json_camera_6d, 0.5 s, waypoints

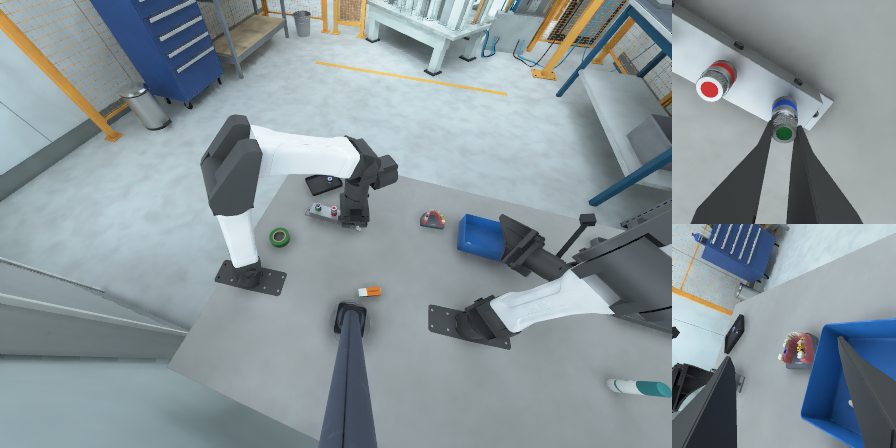R 454 -7 592, -50 -56 66, 70 19 69, 75. L 46 -40 684, -1 53 85, 100 -1 2, 17. Camera 1481, 0 -53 -85
{"right": {"position": [0.454, -0.007, 0.592], "rotation": [0.512, -0.806, -0.295, 0.698, 0.191, 0.690], "gripper": 0.075}, "left": {"position": [0.046, -0.040, 0.684], "rotation": [-0.019, -0.848, 0.530, 1.000, -0.010, 0.021], "gripper": 0.017}}

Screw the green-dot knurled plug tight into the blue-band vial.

{"right": {"position": [0.454, -0.007, 0.592], "rotation": [0.512, -0.806, -0.296, 0.699, 0.191, 0.689], "gripper": 0.075}, "left": {"position": [0.046, -0.039, 0.684], "rotation": [-0.013, -0.847, 0.531, 1.000, -0.005, 0.017], "gripper": 0.032}}
